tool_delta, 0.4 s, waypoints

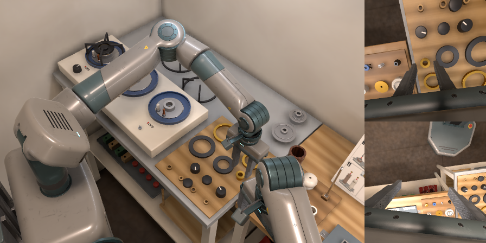R 175 861 376, 0 100 0, -44 0 90, 128. L 193 1069 698, 0 100 0, -67 0 74, 45. Base. Camera 1135, 0 77 64, 100 0 0

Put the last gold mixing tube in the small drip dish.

R500500500500500500500 L500500528500500500500 B500500500
